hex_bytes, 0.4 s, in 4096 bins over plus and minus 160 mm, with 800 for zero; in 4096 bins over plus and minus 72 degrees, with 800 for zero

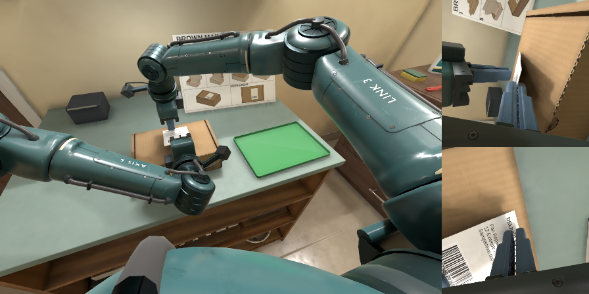R -155 354 452, -9 97 23, -30 -24 92, 4. L -109 347 365, -29 28 91, 9 96 -27, 0. Base. Head -18 45. Camera 463, 0 71 71, 100 0 0

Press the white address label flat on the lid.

80B7D68A5800800800EF97F88B9809800800800FFF800800800800800
